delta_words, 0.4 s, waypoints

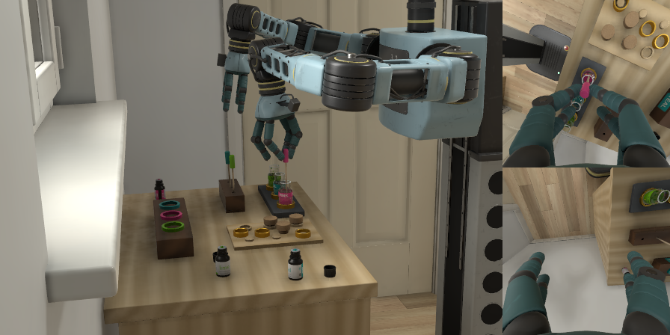R -59 321 1819, -17 99 -1, 7 0 -100, 112, tips 19 -66 131, 19 66 131, -19 66 131, -19 -66 131. L 53 385 1530, 10 99 -4, -85 7 -52, 6, tips 19 10 130, 19 -12 132, -19 -24 131, -19 24 131. Base. Camera 522, -1 26 96, 100 3 0

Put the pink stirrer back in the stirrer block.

R right 1 up 1 near 2 tipaway 0 L left 1 up 1 away 1 tipaway 5 tipleft 1 close 6t500490495i500516493m500500500r500500500 B500500500
